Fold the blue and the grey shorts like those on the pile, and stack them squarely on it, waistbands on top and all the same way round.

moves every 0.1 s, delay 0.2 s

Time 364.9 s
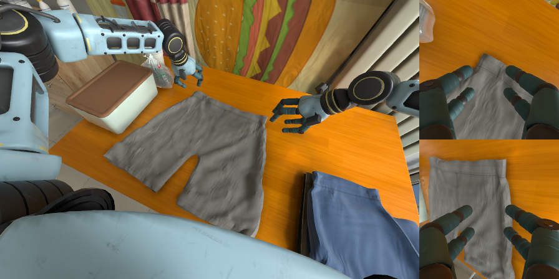C558 R559601332453584529578554469044t519470631i519530631m481530631r481470631e618533250 L481606389516592536599484497044t519530631i519470631m481470631r481530631e421534315 E515558

L508500495500498500500 B499515493
L509499494500498500500 B499516493
L510499494500498500500 B499516492
L511499493500498500500 B499517492
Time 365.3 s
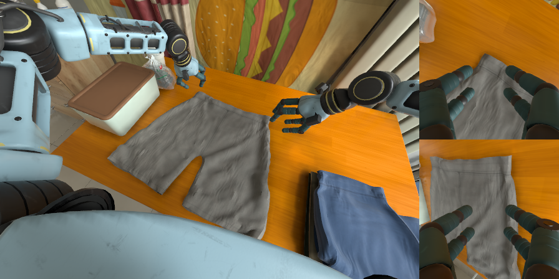C558 R559601332453584529578554469044t519470631i519530631m481530631r481470631e618533251 L484606387515592536599484499044t519530631i519470631m481470631r481530631e422533316 E515558

L511499494500498500500 B499517492
L511499494500498500500 B499518492
L510499494500498500500 B499518492
L511500494500498500500 B498518491
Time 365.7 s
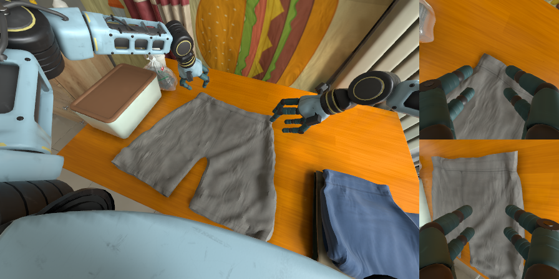C558 R559601332453584529578554469044t519470631i519530631m481530631r481470631e618533251 L487606386514592537599484501044t519530631i519470631m481470631r481530631e424532317 E515558

L511500494500498500500 B498518491
L511499494501498500500 B499518492
L511499494501498500500e511496502 B499518492
L510500495500498500500 B499517492
